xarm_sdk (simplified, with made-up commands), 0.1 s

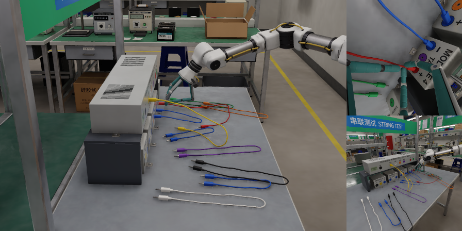R 834 -474 816, 57 1 -82, 82 0 57, 8, tips 0 -16 168, 7 2 197, -7 2 197. Base. Camera 736 1152 1460, 4 -92 -40, -100 -4 0
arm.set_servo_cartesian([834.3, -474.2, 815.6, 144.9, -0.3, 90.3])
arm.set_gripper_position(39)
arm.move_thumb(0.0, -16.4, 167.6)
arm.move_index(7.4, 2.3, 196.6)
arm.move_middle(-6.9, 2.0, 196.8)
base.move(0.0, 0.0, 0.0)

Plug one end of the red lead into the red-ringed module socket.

arm.set_servo_cartesian([840.4, -473.7, 816.8, 145.0, -0.3, 90.3])
arm.set_gripper_position(0)
arm.move_thumb(0.0, -16.2, 167.8)
arm.move_index(-3.6, 0.1, 192.6)
arm.move_middle(3.9, -1.8, 191.9)
base.move(0.1, 0.1, 0.0)
